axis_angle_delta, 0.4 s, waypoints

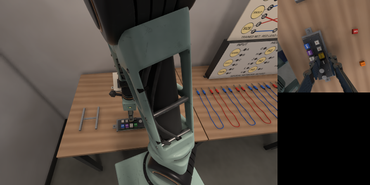R 319 36 73, 0 1 -100, 95 -30 0, 29. Base. Camera -8 109 665, 61 -22 -77, -34 -94 0

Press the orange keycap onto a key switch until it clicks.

position: 4.9 -5.1 0.0; rotation: 0.01 0.01 -1.00 37.1; gripper: 3.8
base: 0.0 0.0 0.0
